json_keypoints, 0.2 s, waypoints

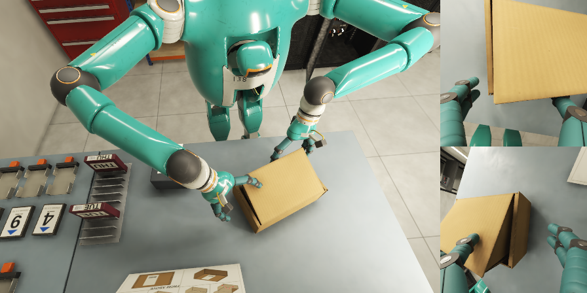R 515 -160 115, 20 53 -83, 30 -84 -46, 114, tips 0 -67 145, 12 65 146, -12 65 147. L 419 40 105, 21 -18 -96, 12 -97 21, 113, tips 0 65 146, 12 -65 147, -12 -65 146. Base. Camera 690 -252 717, -52 12 -85, 27 96 -3
{"right": {"points": [490.9, -223.3, 214.1, 494.5, -104.0, 145.7, 535.4, -216.3, 84.1], "thumb": [0.0, -66.8, 145.1], "index": [11.5, 64.6, 146.3], "middle": [-11.5, 65.0, 146.8]}, "left": {"points": [393.2, 62.0, 219.7, 427.0, -24.5, 118.7, 410.4, 104.3, 90.4], "thumb": [0.0, 65.1, 145.6], "index": [11.5, -64.9, 146.5], "middle": [-11.5, -65.1, 146.3]}, "base": [0.0, 0.0, 0.000]}

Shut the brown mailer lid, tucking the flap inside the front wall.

{"right": {"points": [489.6, -222.6, 211.1, 492.1, -104.1, 141.6, 533.9, -216.2, 81.1], "thumb": [0.0, -66.7, 145.2], "index": [11.5, 64.7, 146.2], "middle": [-11.5, 64.9, 146.9]}, "left": {"points": [394.5, 62.6, 220.8, 429.3, -25.0, 120.5, 411.5, 105.5, 91.1], "thumb": [0.0, 67.0, 144.7], "index": [11.5, -65.2, 146.4], "middle": [-11.5, -65.0, 146.4]}, "base": [0.1, 0.1, 0.001]}
